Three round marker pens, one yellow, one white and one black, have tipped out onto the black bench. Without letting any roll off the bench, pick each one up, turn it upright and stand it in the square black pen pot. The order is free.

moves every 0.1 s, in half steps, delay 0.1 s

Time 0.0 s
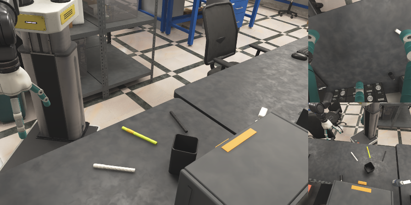C535 R414617394500600500599500490142t500418647i571541647m429541647e405556417

hold
R504500502500512496500t500504500i497498500m503498500
R512500505500530490500t500507500i494497500m506497500
R520498509501550484500t500510500i491495500m509495500
R529496513503566480500t500510500i491495500m509495500
R535494512507578476500t500509500i491495500m509495500
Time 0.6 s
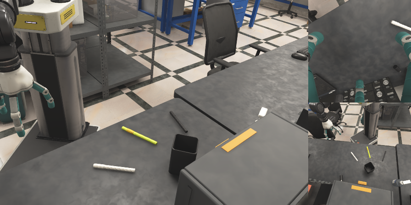C535 R418617395510600499591491460127t500429647i562536647m438536647e403556419

R537490514511586471500t500507500i491495500m509495500
R537488516516590469500t500505500i491495500m509495500
R537484518520590467500t500505500i491495500m509495500
R537480516526590467500t500506500i491494500m509494500
R537478516530588466500t500507500i491494500m509494500
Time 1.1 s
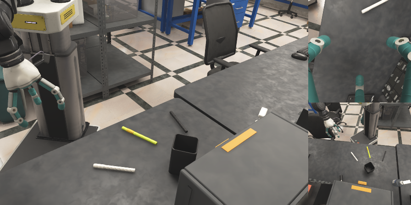C535 R427614399532595497541483410103t500437647i550529647m450529647e400556424

R537476516534586468500t500508500i491494500m510494500
R535474518538584468500t500508500i490495500m510495500
R533470518542582466500t500508500i490494500m510494500
R531466518546578466500t500508500i489494500m510494500
R529464519552576465500t500508500i489494500m510494500
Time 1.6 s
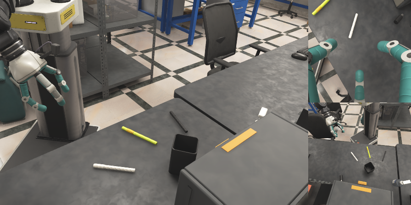C535 R437607403555584494468515406073t500449647i536521647m464521647e396556429

R529462517554574465500t500509500i489494500m511494500
R527460517558570465500t500510500i495497500m505497500
R525456519562566465500t500511499i495497499m505497499
R521456519562560465500t500512499i496498499m504498499
R517458517558554467500t500512500
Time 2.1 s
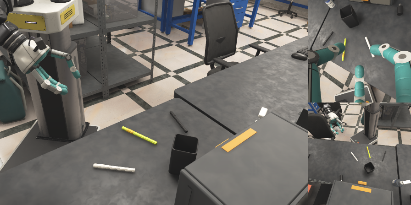C535 R444597407574567493437566459047t500464647i525514647m475514647e392556435

R515464515551544473500t500503499i494496498m506496498
R511472511543532478500t500510496i483490493m517490493
R506480508527520487500t500501500i500500501m500500501
R502490502514508493500t500504500i498499500m502499500
Rt500498502i509505503m491505503
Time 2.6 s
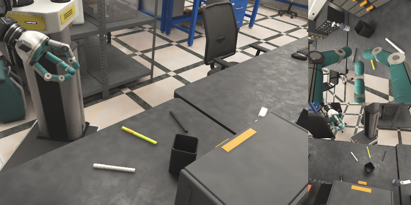C535 R447590410583555491445584505024t500475645i515509644m484509644e389556439

R500500500500500500500
Rt500499501
hold
Ri501501501m499501501
R500504500
R500512500e500512498
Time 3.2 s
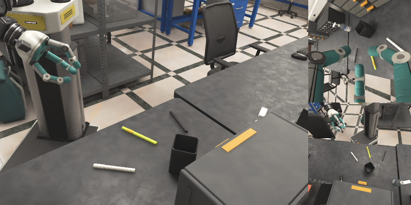C535 R447590410583555491446584506036t500474647i522513646m477513646e389556440

R500520500e500522498
R500528500e500530498
R500536500e500536500
R500544500e500542498
R500552500e502546498
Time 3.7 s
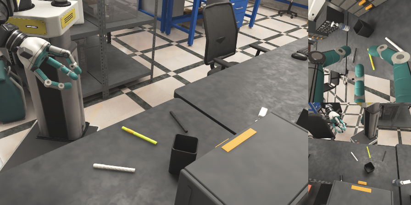C535 R447595410583555491446584506037t500474647i523513647m477513647e389561440

R500558500e504548498
R500558500e504548498
R500556500e502548498
R500556500e502548498
R500552500e500548500
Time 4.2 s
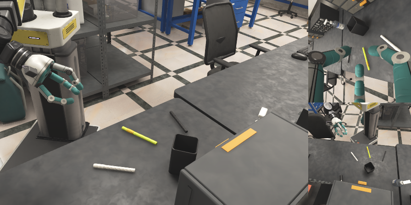C535 R447608410582556491444583506037t500474647i523513647m477513647e389574440

R500554500e500548498
R498554500e500548500
R500554500e500548500
R500554500e500548500
R500554500e502548498
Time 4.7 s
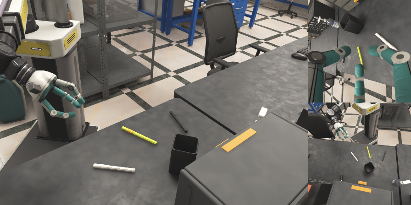C535 R447621410582556491444583506037t500474647i523513647m477513647e389586440

R500554500e500548500
R500554500e500548500
R500552500e500548500
R500552500e500548500
R500552500e500548500
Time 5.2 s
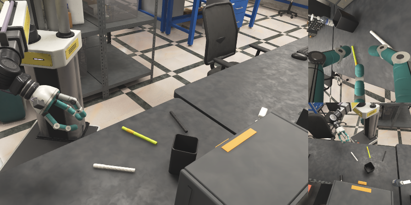C535 R447633410582556491444583506037t500474647i523513647m477513647e389599440

R500554500e500548500
R500556500e502548500
R498554500e500548500
R500552500e500548500
R500552500e500548500
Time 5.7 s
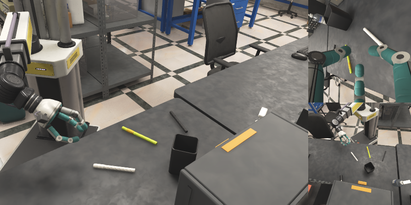C535 R447646410582556491444583506037t500474647i523513647m477513647e389611440

R500554500e502548500
R500552500e500548500
R500552500e500548500
R500554500e500548500
R498554500e500548500
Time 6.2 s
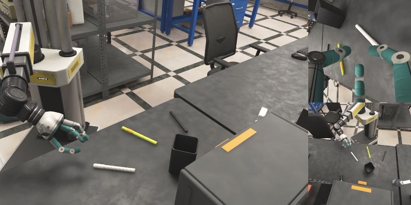C535 R447658410583556491444583506037t500474647i523513647m477513647e389624440

R500552500e500548500
R500546500e498548500
R500538500e496546500
R498530500e496534500
R500518500e500520500
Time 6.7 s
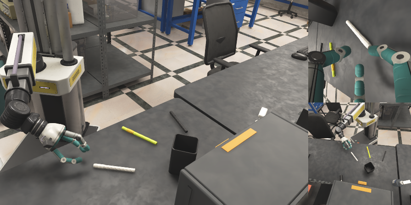C535 R447670410583555491445584506037t500474647i523513647m477513647e389636440

R500510500e500510500
hold
hold
hold
R516506497500500504500
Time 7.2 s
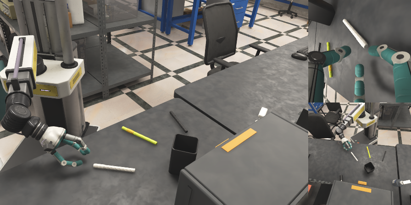C535 R447673410583555491446584506037t500474647i523513647m477513647e389639440

R532514494500500508500
R548522494503498514500
R552528493503498518500
R550530494501500518500
R538526496501500518500
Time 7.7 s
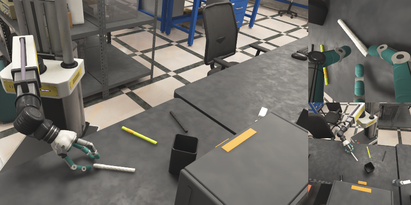C535 R457678409578563493438578506037t500474647i523513647m477513647e398639437

R522522499501500514500
R512516499501500512500
R506512500
Ri502506502m498506502
Ri504508503m496508503
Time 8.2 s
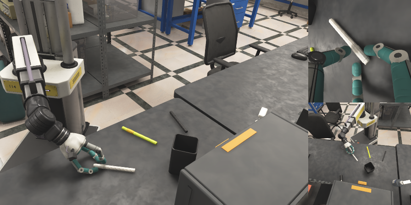C535 R460682409571570493431572507030t500474647i521505644m479505644e406639436

Ri504512503m495510503
Ri504513504m495511504
Rt500504500i499508503m501508503
Rt500505500i497506503m503506503
Rt500505500i497505502
Rt500505500i496505502m504505502
Rt500505500i496505502m504505502
R504502498t500505500i496505502m504505502
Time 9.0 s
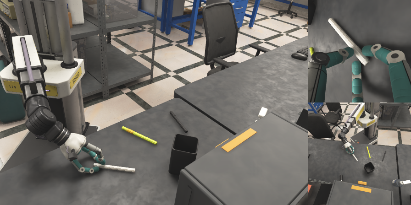C535 R461682409571570493430571507021t500480647i517503645m483503645e407639436

Rt500505500i496505502m504505502
Rt500505500i495504502m505504502
Rt500499500i500506502
R502502500t500499499m505503501
Rt500508497i491501497m508501497
Rt500515493i484497492m515497492
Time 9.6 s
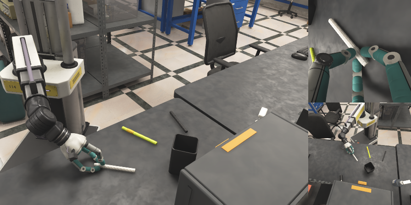C535 R461682409571570493430572507013t500483647i514502646m488501646e407639436

Rt500519491i477493487m521493487
Rm520493487
Ri478492487
Rm520493487
Rt500515492
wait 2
R500500500
R500490500e502488500
R500476500e502474500
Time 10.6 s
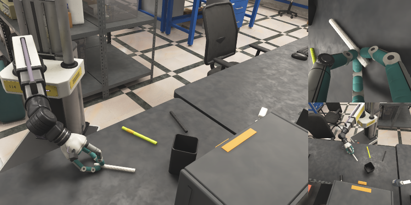C535 R461682408571570493431572507008t500488646i513502645m489502645e407639436

R498462500t500510495m520495488e502460500
R498450500t500509494i480494488m519495488e498456500
R498440500e494452500
R500440500e496452502
R500442500t500509495e498452500
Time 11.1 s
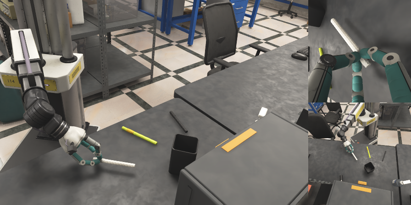C535 R461671408572569493431572507003t500494643i511502645m489500644e406627436

R500444500e498452500
R500446500e498452500
R500444500e498452500
R500446500e500452500
R500446500e500452500
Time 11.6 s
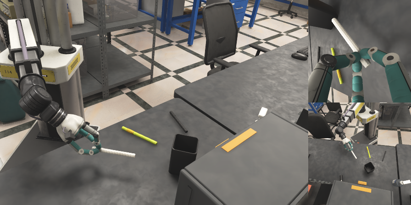C535 R461659408572569493432573507002t500494643i511502645m489500644e406617436

R500446500e500452500
R500446502e500452500
R500446502e498452502
R500450500e500452500
R500460500e506454498
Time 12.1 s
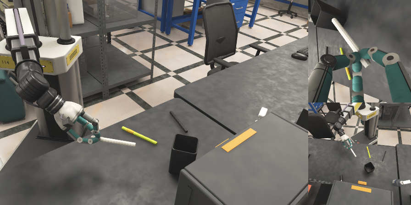C535 R461646409572569493432573507002t500494643i511502645m489500644e407602436

R500474500e504468498
hold
hold
hold
hold
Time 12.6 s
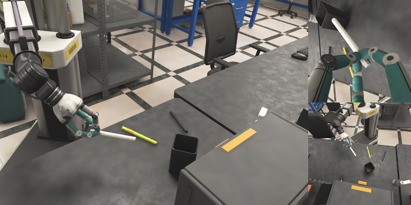C535 R461641408571570493430571507002t500494643i511502645m489500644e407598436

R512494499486488499500
R526490501472476497500
R542484500456462496500
R550480500444454495500
R556478501434448493500
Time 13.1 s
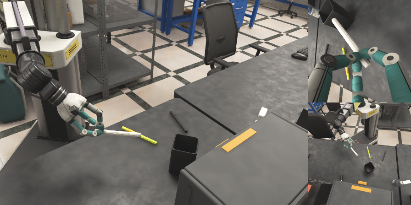C535 R467639408574567491433571478002t500494643i511502645m489500644e412598436

R560476503428446494500
R560474501424448494500
R560472503422448496500
R558472503420450496500
R560472503420452498500
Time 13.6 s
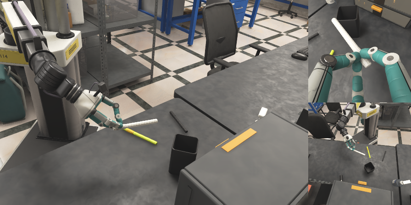C535 R481634409581557487457542420002t500494643i511502645m489500644e419598438

R558472505418456498500
R556472505416458500500
R554470507416460500500
R554470505414460502500
R554470507414464502500
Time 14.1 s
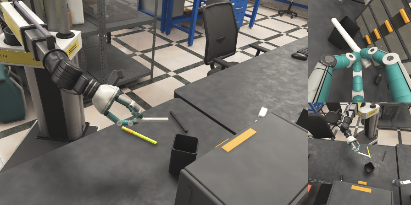C535 R497626410588545482497468405002t500495643i511502645m489500644e430598442

R552470507412466502500
R551470510412468504500
R549470510412470504500
R547472510416476506500
R540474508424480506500
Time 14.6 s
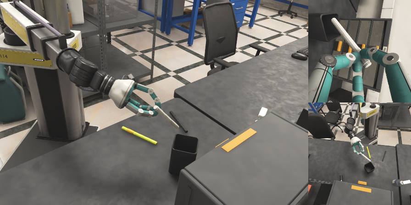C535 R511618412592533478520413456002t500495643i511502645m489500644e439598446

R530478507438484505500
R522484505454488504500
R512490503474494501500
R506496502490498500500
R500498500
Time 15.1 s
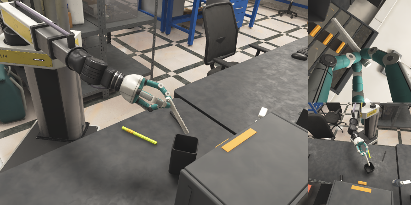C535 R517614413593526475526403496002t500495643i511502645m489500644e443598447

hold
hold
R506512496500500506500
R514524491501498514500
R521538489503498520500
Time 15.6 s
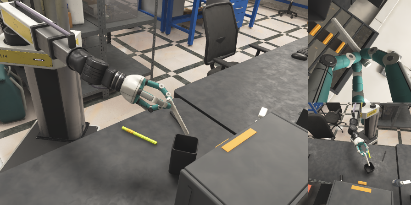C535 R518616412593528475528404497002t500495643i511502645m489500644e444598447

R525544487503500524500
R529550487505500528500
R531554484507500530500
R533558484508500532500
R535558484508500534500
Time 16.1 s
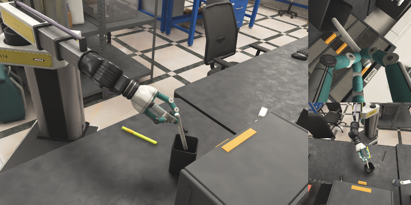C535 R524628409585548477548413493002t500495643i511502645m489500644e454598442

R535558482510500534500
R535556482510500536500
R535554486510500536500
R538550490510500536500
R534544490508500532500
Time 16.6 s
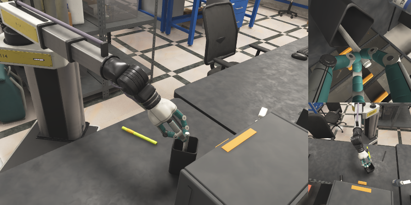C535 R533643405566573482572432487002t500495643i511502645m489500644e472598435

R530536493507500528500
R524526495505500520500
R518516495505500514500
R508508498
R502502500
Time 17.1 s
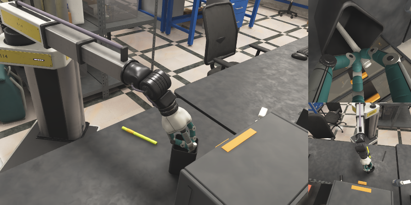C535 R539650404551585487583447484002t500495643i511503645m489500644e488598430

hold
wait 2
R500498500t500506496i483494490m516495490
Rt500495500i494500496m505501496
R500496500498500498500t500484503i507508501m492508501
R500494500498500496500t500480504i512510502m488511502
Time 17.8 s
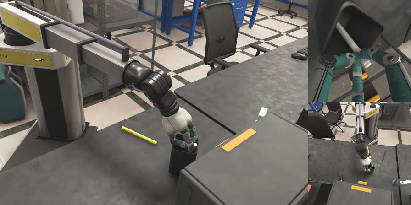C535 R539651404551585487583447484003t500494643i511502645m489501644e489598429

R500492500498500494500i514511503m487512503
R500490500500500492500i508506502m493507502
R498482500497500484500
R498468502493498476500
R502446510482496463500i500499500
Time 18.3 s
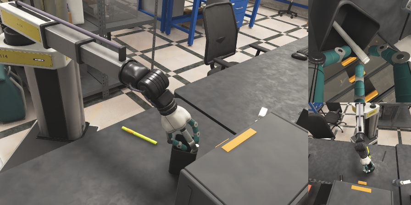C535 R539648404557581485580441485037t500474647i523513647m477513647e486598430

R511428523472492457500
R527432551452484468500
R540448574437476489500
R547470592430474507500
R539482596431476519500
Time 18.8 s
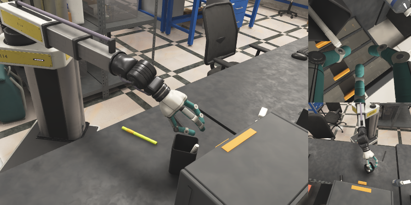C535 R545634413577557472563424515037t500474647i523513647m477513647e478598446

R531492599431478527500
R525496599434478533500
R515500601436478539500
R507500604438478543500
R499500606438478545500
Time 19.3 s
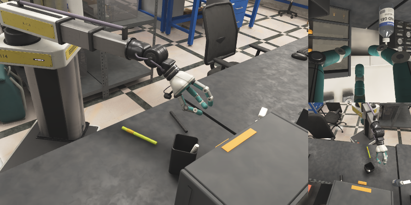C535 R552631437571554455568465564037t500474647i523513647m477513647e486598477

R491500605440476547500
R483502607442476551500
R475500609445478555500
R467500612447478559500
R458500612449476561500
